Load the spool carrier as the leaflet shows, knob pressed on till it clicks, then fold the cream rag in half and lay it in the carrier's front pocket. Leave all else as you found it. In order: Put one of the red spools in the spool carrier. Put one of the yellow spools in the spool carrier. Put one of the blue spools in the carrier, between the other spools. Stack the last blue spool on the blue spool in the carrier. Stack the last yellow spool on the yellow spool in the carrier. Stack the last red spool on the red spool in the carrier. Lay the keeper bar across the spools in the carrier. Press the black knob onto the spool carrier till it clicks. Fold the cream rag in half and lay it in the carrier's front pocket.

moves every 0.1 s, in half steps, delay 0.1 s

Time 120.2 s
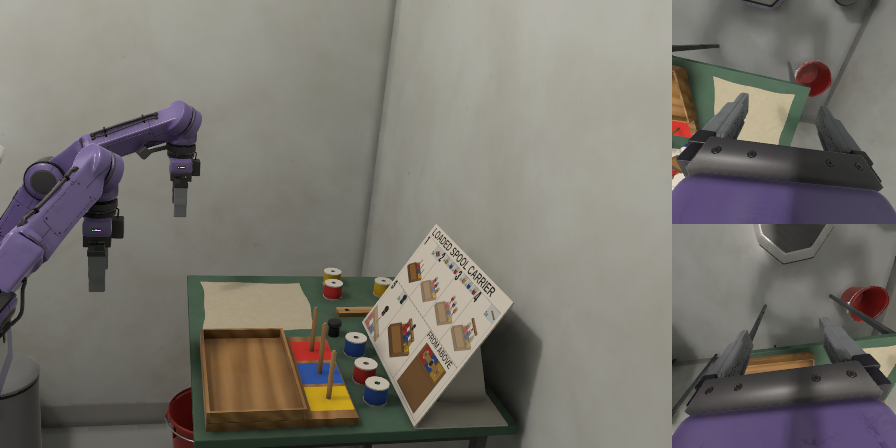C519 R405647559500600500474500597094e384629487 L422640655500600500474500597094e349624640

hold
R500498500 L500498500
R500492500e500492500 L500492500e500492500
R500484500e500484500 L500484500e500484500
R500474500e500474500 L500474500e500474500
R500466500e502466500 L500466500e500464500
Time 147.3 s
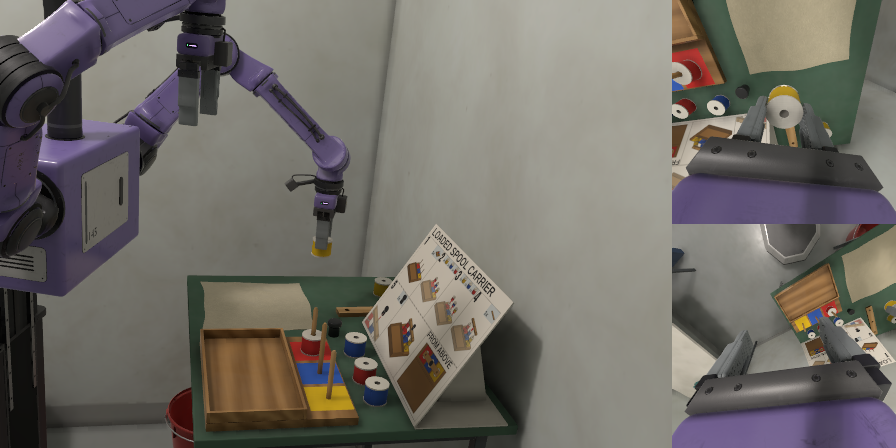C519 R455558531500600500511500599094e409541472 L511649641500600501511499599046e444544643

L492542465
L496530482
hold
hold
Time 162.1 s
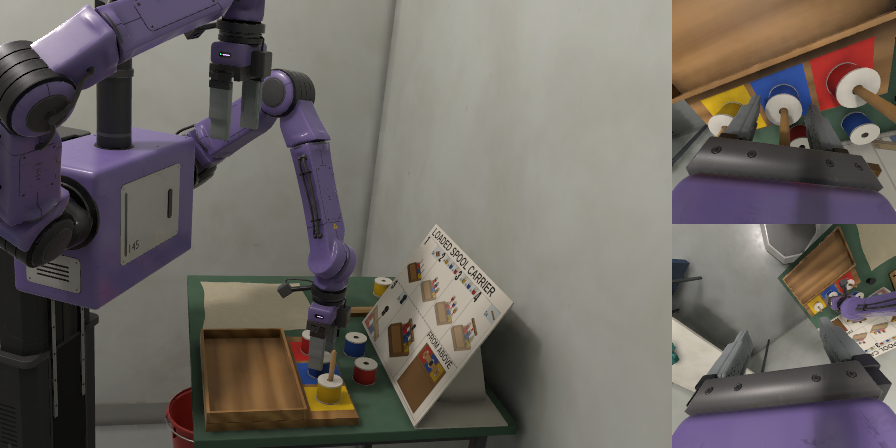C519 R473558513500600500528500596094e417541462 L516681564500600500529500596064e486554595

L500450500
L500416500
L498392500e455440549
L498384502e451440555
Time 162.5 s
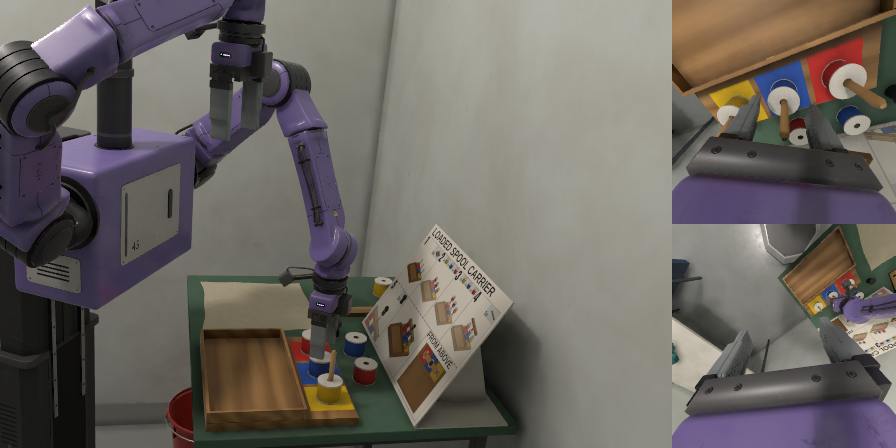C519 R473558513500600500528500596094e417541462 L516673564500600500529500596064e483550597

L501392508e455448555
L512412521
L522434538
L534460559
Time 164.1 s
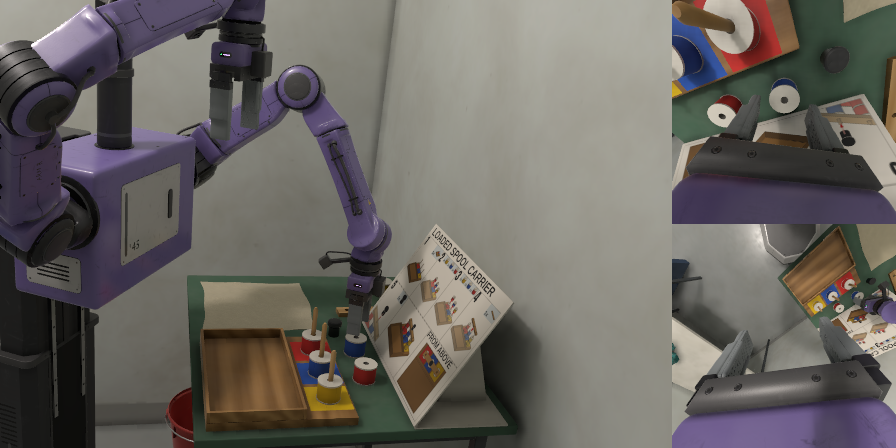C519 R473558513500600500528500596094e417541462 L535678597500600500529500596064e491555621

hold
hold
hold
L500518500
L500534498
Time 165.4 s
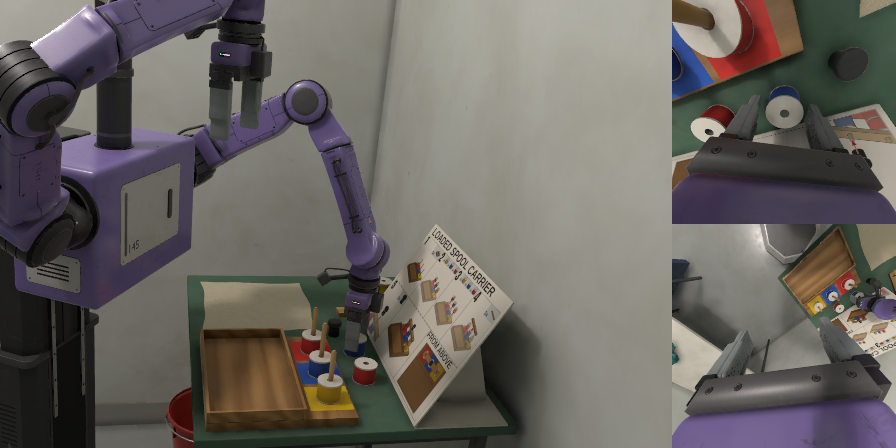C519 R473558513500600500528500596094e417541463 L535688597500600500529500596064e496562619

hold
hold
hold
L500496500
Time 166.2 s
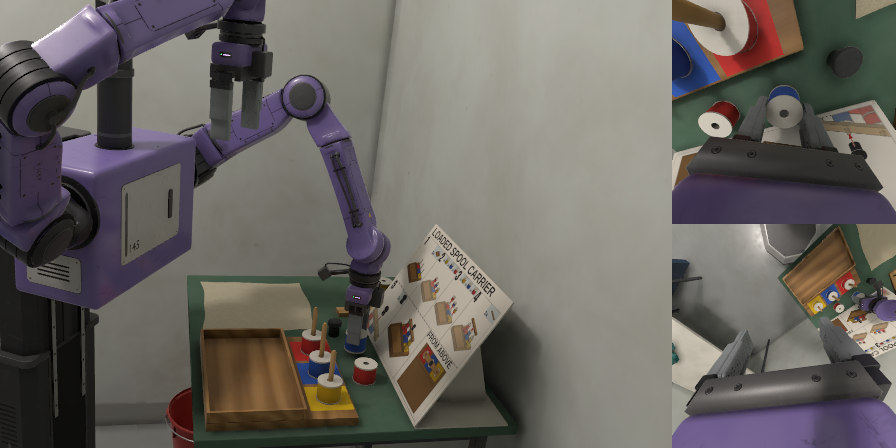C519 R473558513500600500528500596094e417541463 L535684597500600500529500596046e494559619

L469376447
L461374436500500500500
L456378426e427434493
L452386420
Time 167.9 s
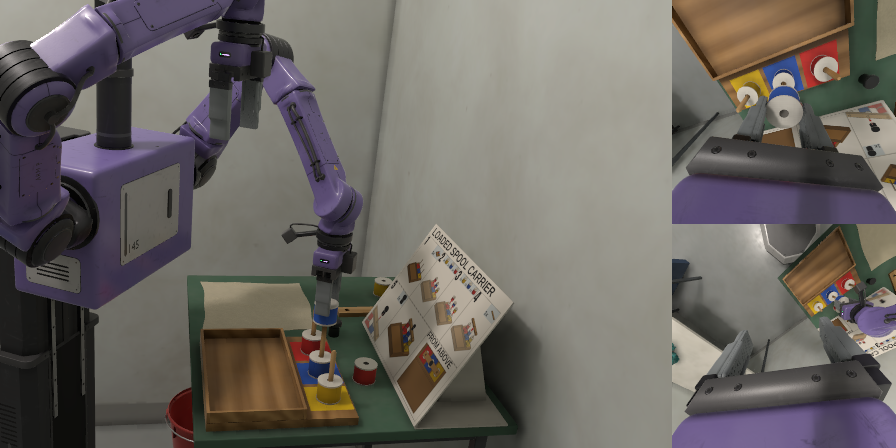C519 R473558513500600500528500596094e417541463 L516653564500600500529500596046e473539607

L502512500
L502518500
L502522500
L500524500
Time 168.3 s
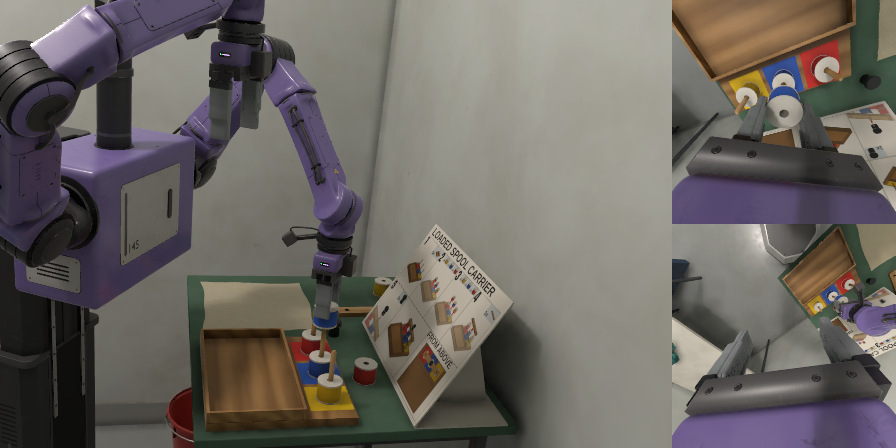C519 R473558513500600500528500596094e417541462 L516655564500600500529500596046e474540606

L500526500
L498530500
L500536500
L500552500
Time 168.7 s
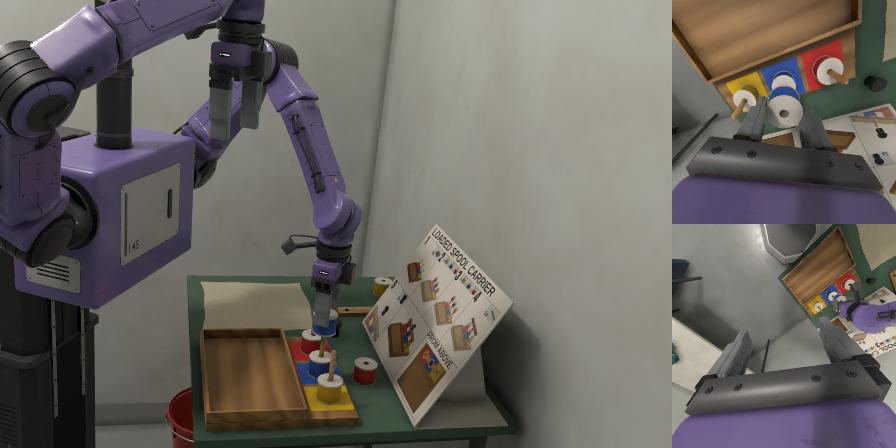C519 R473558513500600500528500596094e417541462 L516659564500600500529500596046e476542604

L500564500
L500564500
L500554500
L500536500
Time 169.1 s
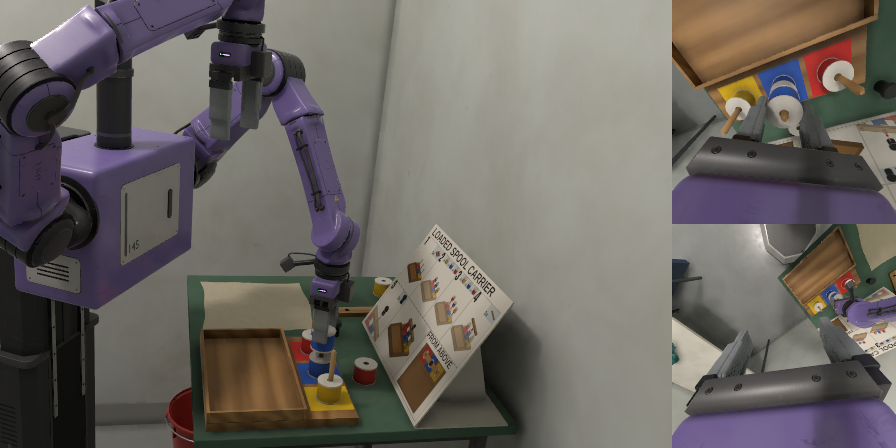C519 R473558513500600500528500596094e417541462 L516668564500600500529500596046e480546600

L498522502500500500518
hold
L498502500
hold
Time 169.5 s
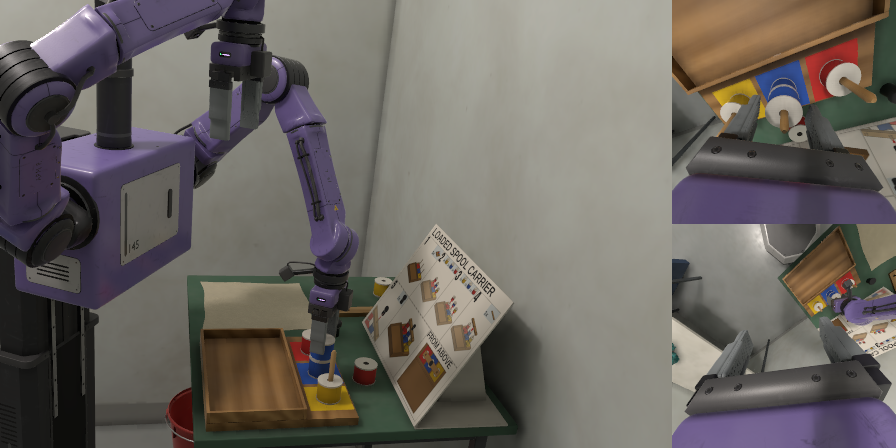C519 R473558513500600500528500596094e417541462 L516672564500600500529500596064e482549598

L500498500
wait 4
L500474500
L500448500
L500418502e468458543
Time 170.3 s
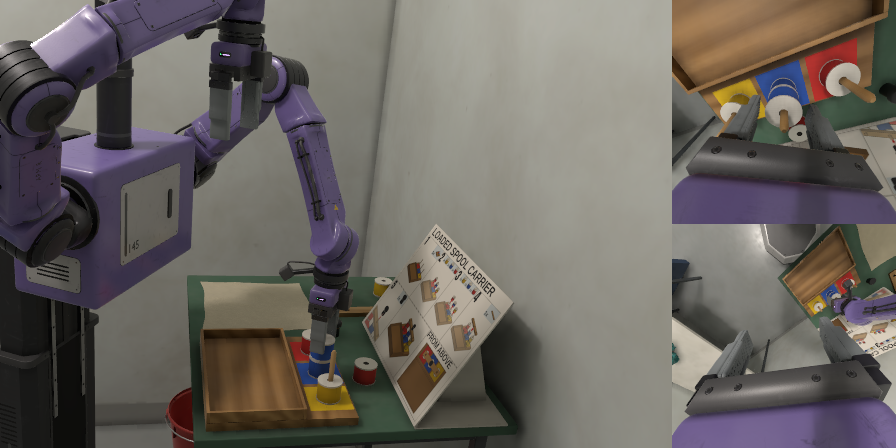C519 R473558513500600500528500596094e417541462 L516672564500600500529500596064e481548599

L501402508e461454552
L509406525
L517422549
L526446580
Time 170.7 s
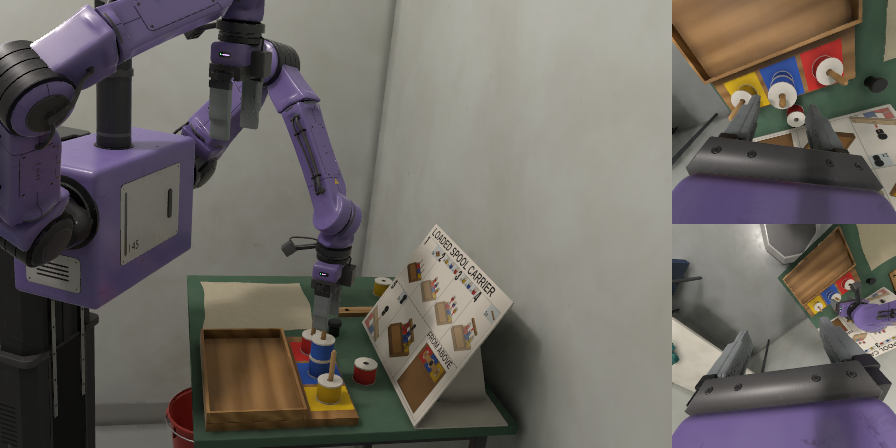C519 R473558513500600500528500596094e417541462 L516658565500600500529500596064e476541606

L535464605
L541482627
L544494636
L544502642
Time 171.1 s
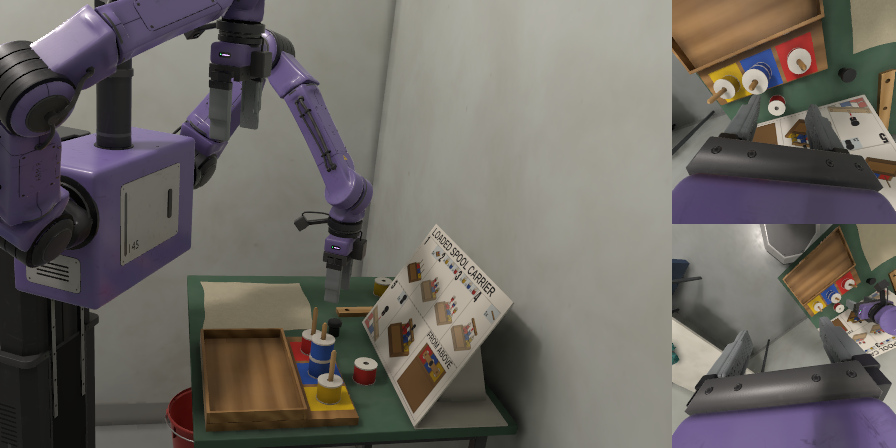C519 R473558513500600500528500596094e417541462 L522650580500600500529500596064e473538618

L547506644
L547510644e505520586
L549514644
L547516644
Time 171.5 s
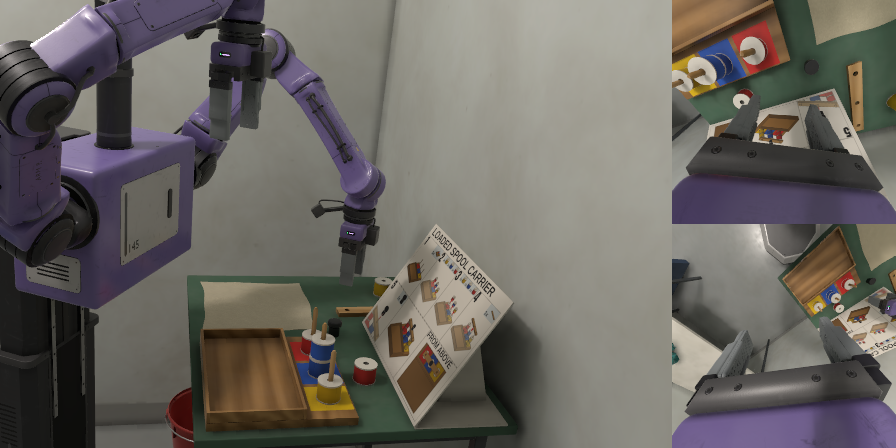C519 R473558513500600500528500596094e417541462 L529651603500600499529501596064e473540632

L549518644
L547520644
L547524644
L547528644e513550569
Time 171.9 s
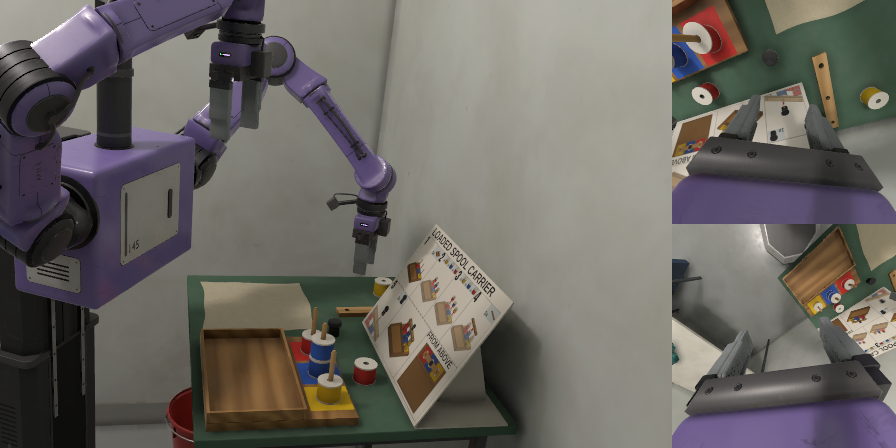C519 R473558513500600500528500596094e417541462 L537653625499600499529501596064e475545644

L546534642
L546540640
L546546638
L546552636
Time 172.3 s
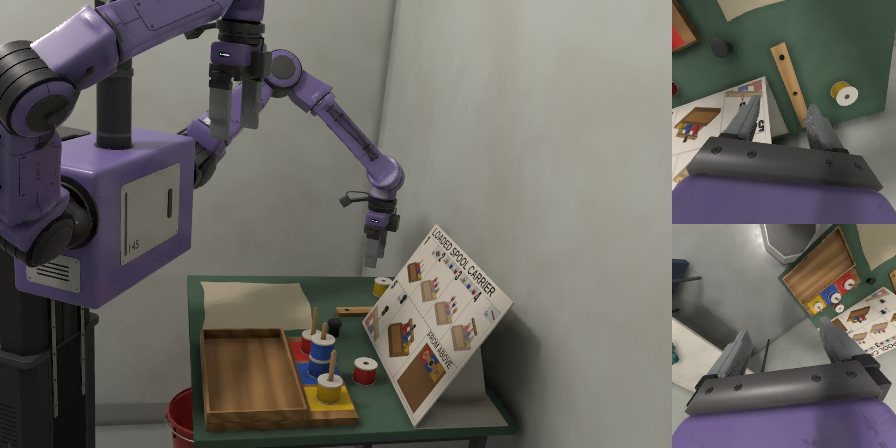C519 R473558513500600500528500596094e417541462 L544658648499600499529501596064e477554655

L545558632
L540568623
L535574609
L526574582
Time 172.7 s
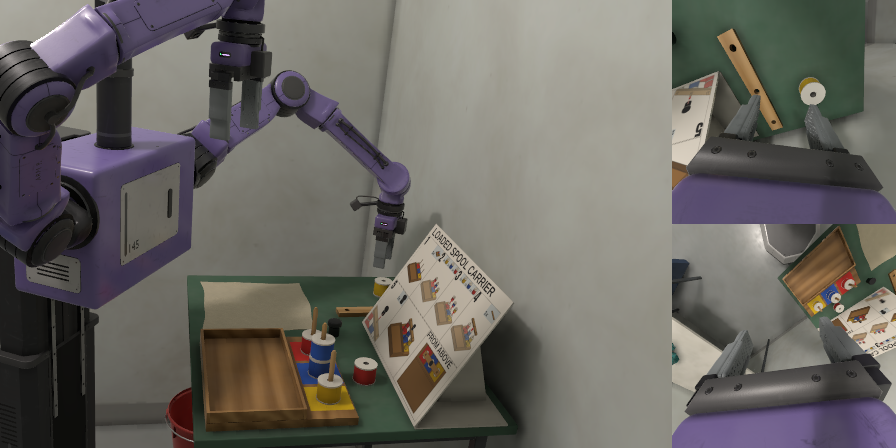C519 R473558513500600500528500596094e417541462 L551666667499600499529501596064e482566662

L518566555
L511546529
hold
L502508502500500498500
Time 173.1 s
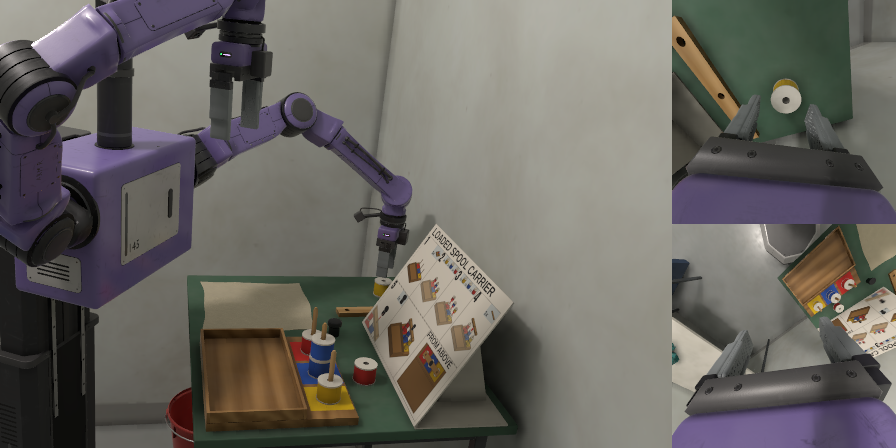C519 R473558513500600500528500596094e417541462 L555678680499600500529501596064e486577665

L502502500
hold
hold
hold
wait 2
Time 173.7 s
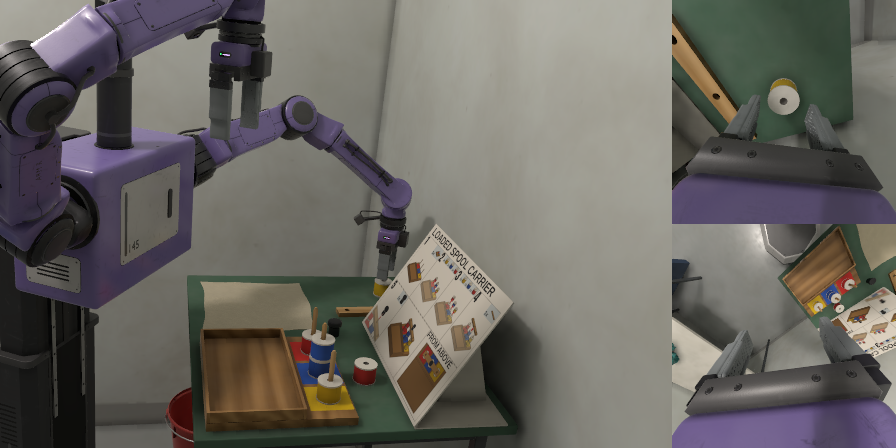C519 R473558513500600500528500596094e417541462 L555679680500600500529500596064e487579665

L500498498
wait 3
L500516500e500512504
L498532500e502520504
L496542500
L496540500
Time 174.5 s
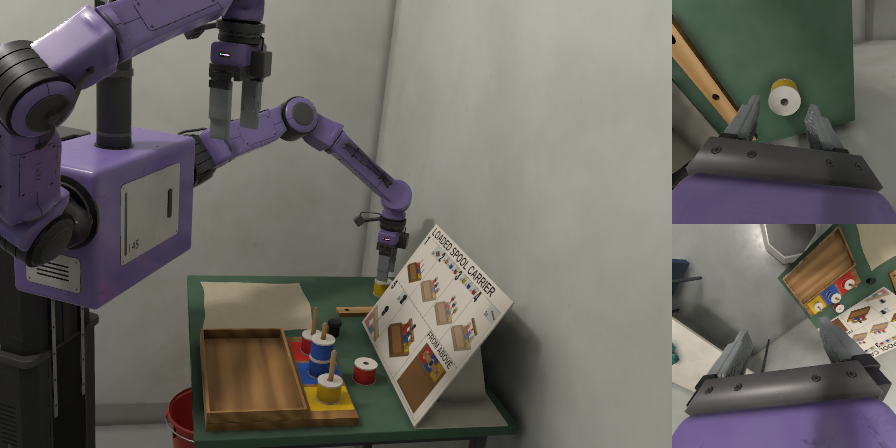C519 R473558513500600500528500596094e417541462 L555681680500600500529500596064e487580665

L498530500
L498520500
hold
L500504500
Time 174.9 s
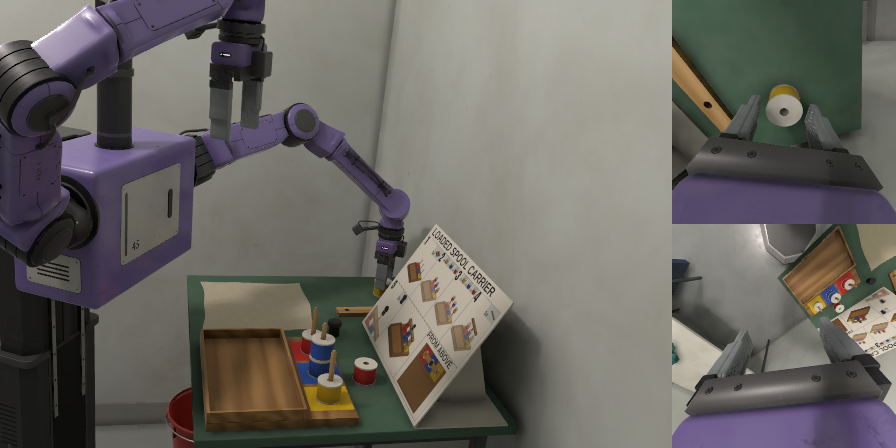C519 R473558513500600500528500596094e417541462 L555687680500600500529500596064e488583665

L500502500
L500502500500500500471
hold
hold
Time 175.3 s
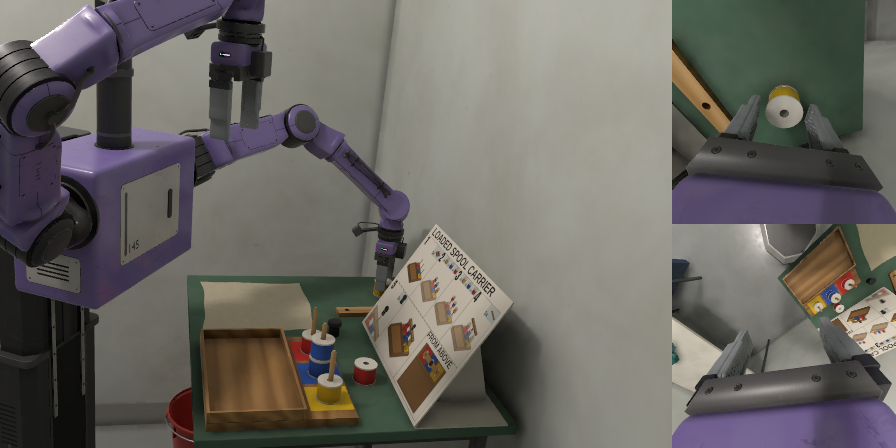C519 R473558513500600500528500596094e417541462 L555687680500600500529500596053e488583665

hold
L500496498
L497478494
L497454486
L490432465
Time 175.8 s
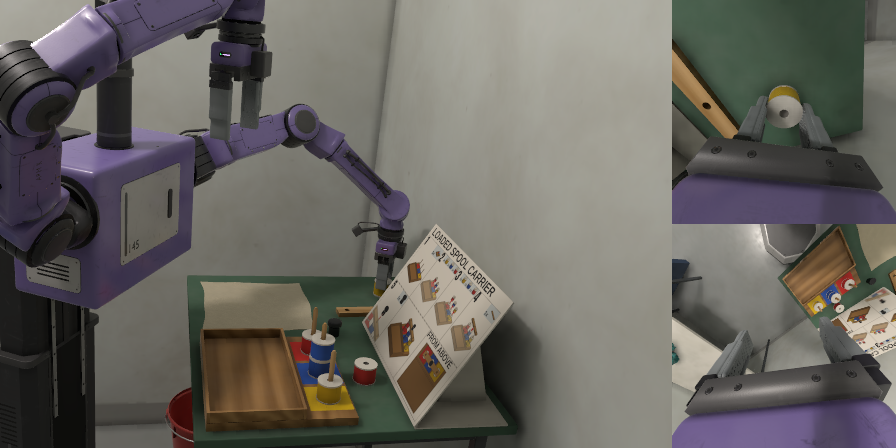C519 R473558513500600500528500596094e417541462 L555687680500600500529500596046e488583665

L482420441
L475418414
L470420397
L464426383e472412463
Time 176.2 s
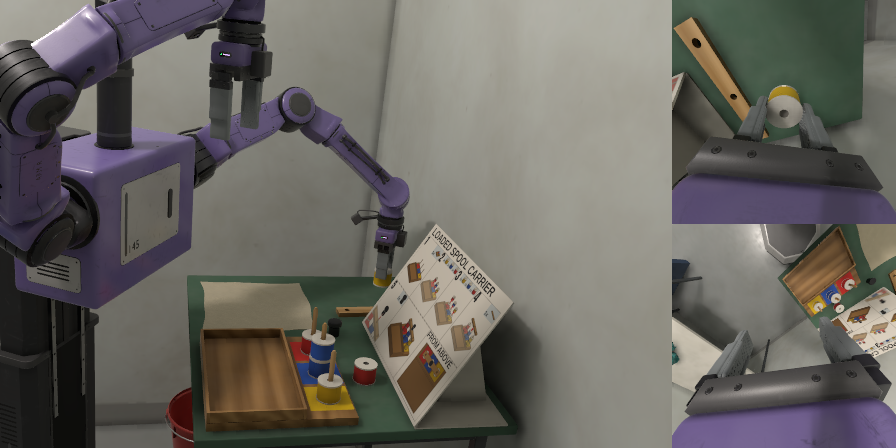C519 R473558513500600500528500596094e417541463 L553676672501600500529500596046e484572664

L462430377e474418456
L461436371e475426452
L463442369e478432446
L465448367e482438441
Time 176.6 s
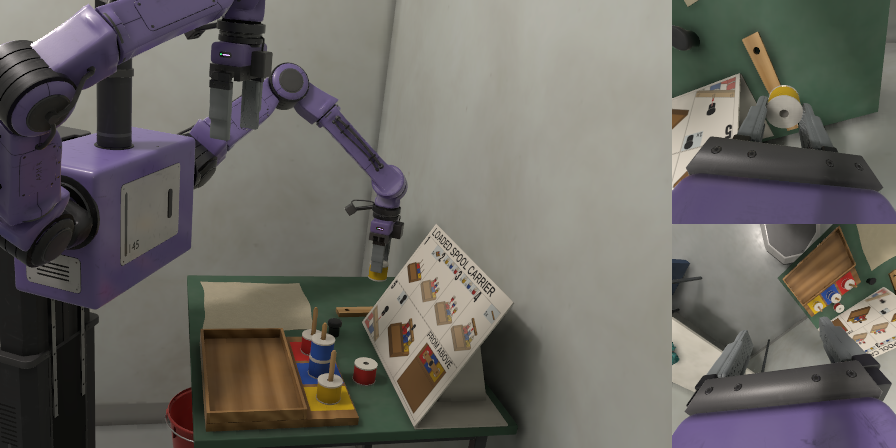C519 R473558513500600500528500596094e417541463 L547664653501600500529500596046e480558657

L466452363e486444437
L466456361e489450435
L466460359e491456433
L468466359e493464430
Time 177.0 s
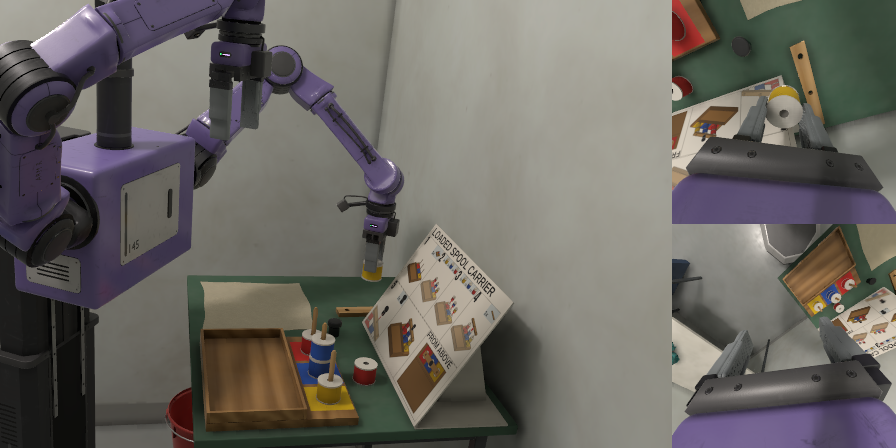C519 R473558513500600500528500596094e417541463 L542656632500600500529500596046e477549647

L468470359500500500500e495470428
L470472358
L470474356
L470478356
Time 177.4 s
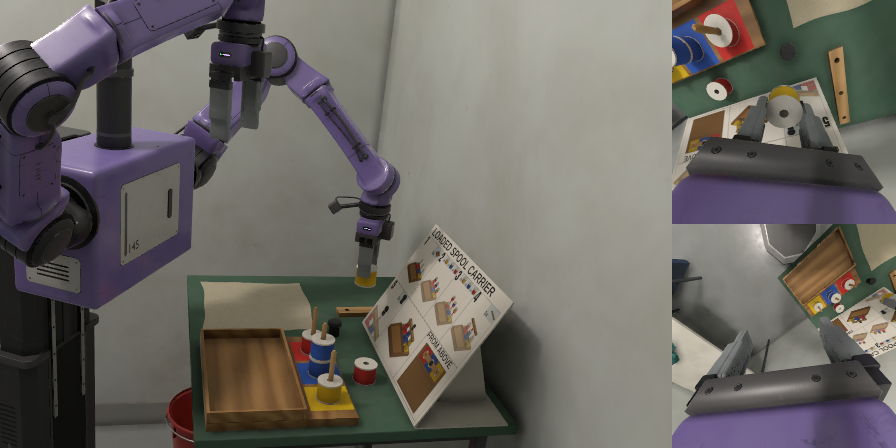C519 R473558513500600500528500596094e417541463 L537651610500600501529499596046e476543635

L468482357
L468484357
L468486357
L468490357
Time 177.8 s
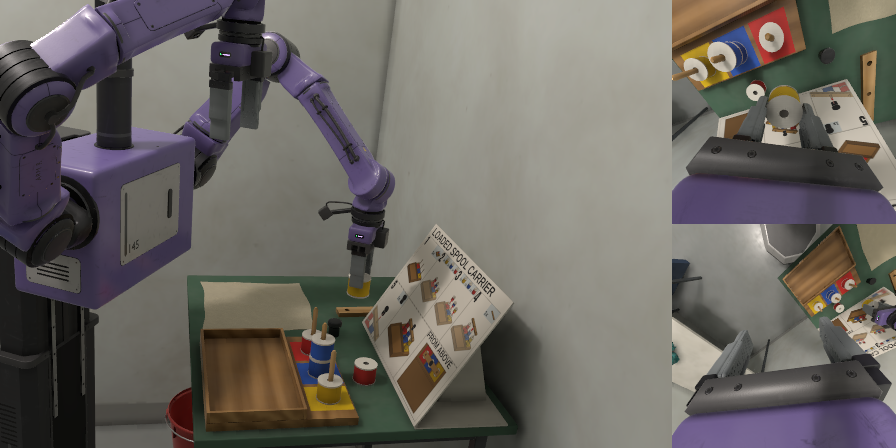C519 R473558513500600500528500596094e417541463 L532647587500600501529499596046e476540622

L466494357e502508419
L466500357e504516419
L466508363
L469522374
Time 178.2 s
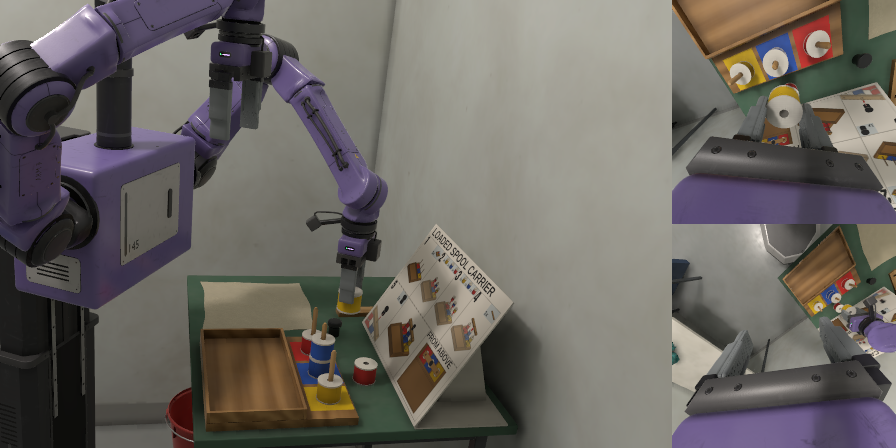C519 R473558513500600500528500596094e417541462 L527646567500600501529499596046e475541608

L475536390
L482546419
L487550449
L493538475
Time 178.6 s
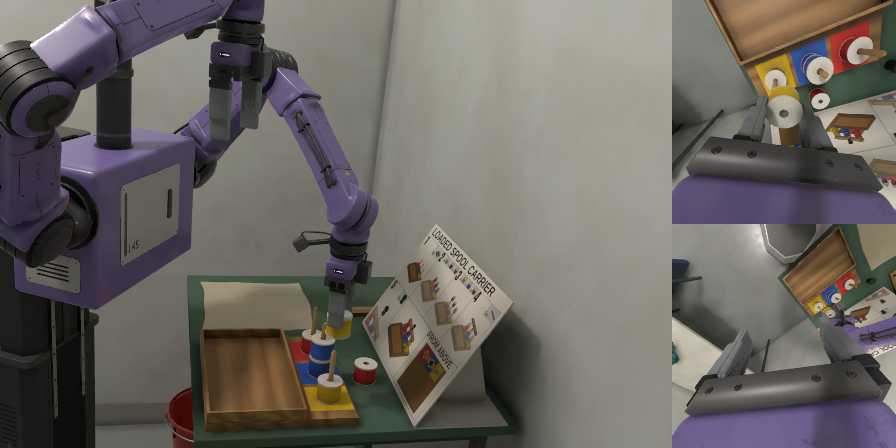C519 R473558513500600500528500596094e417541463 L522650547500600501529499596046e477546595

hold
hold
hold
hold
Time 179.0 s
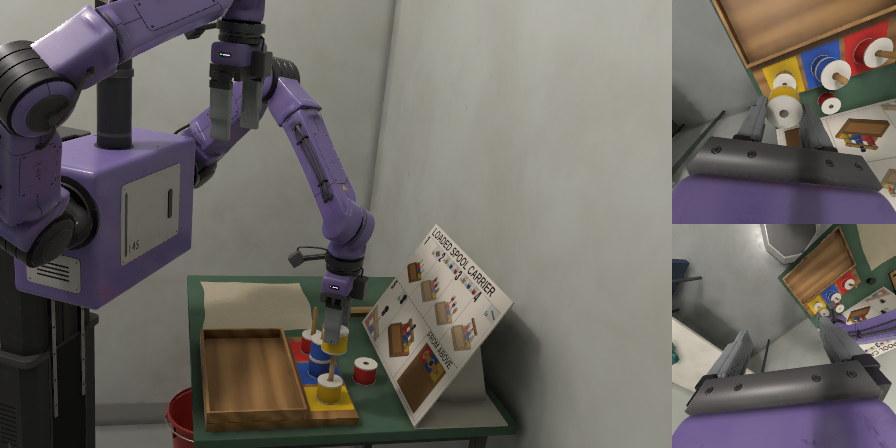C519 R473558513500600500528500596094e417541463 L521655542500600500529500596046e478548592

hold
hold
L500500502
hold
L500500502
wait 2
L502506502
L502514502
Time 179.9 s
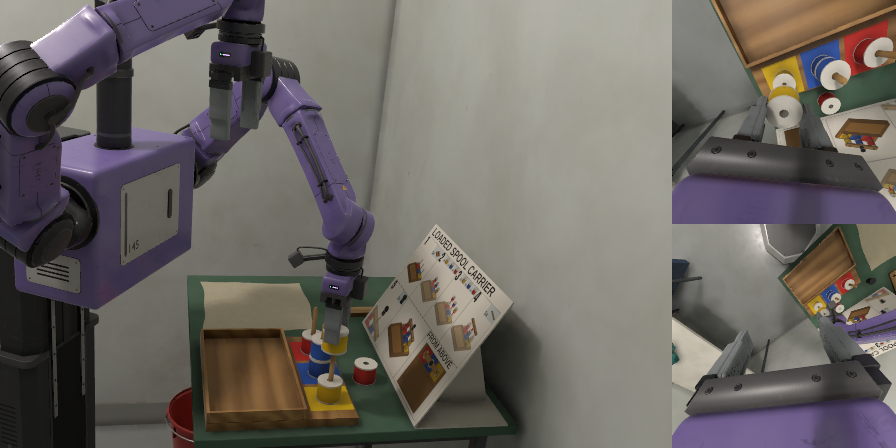C519 R473558513500600500528500596094e417541462 L521655542500600500529500596046e478548592

L502520502
L500524502
L500526500
L498530500
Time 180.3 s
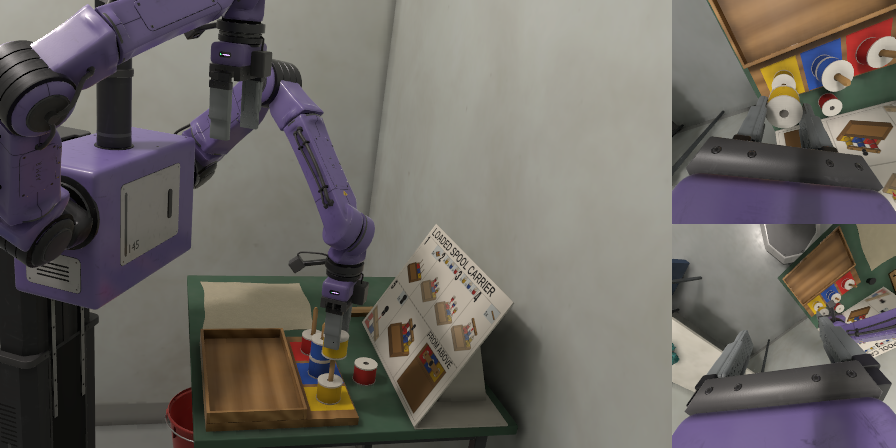C519 R473558513500600500528500596094e417541462 L521658542500600500529500596046e479550591

L500542500
L500556500
L500560500
L500554500
